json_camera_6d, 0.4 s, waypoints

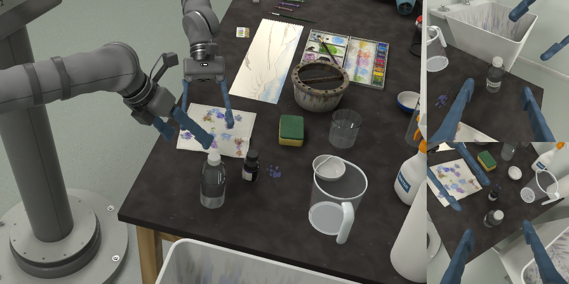R -57 -12 1169, 50 51 70, 75 14 -64, 100. L -16 -46 1305, 6 98 -19, -100 4 -8, 98. Camera 1042, 3 -72 -70
{"right": {"position": [-0.057, -0.012, 1.169], "rotation": [0.427, -0.848, 0.313, 0.754, 0.144, -0.641], "gripper": 0.100}, "left": {"position": [-0.016, -0.046, 1.305], "rotation": [0.072, -0.189, -0.979, -0.996, 0.045, -0.082], "gripper": 0.098}}

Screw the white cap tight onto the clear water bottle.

{"right": {"position": [-0.087, -0.026, 1.143], "rotation": [0.105, -0.903, 0.417, 0.748, -0.205, -0.632], "gripper": 0.100}, "left": {"position": [-0.018, -0.073, 1.300], "rotation": [0.038, -0.189, -0.981, -0.999, 0.000, -0.039], "gripper": 0.098}}
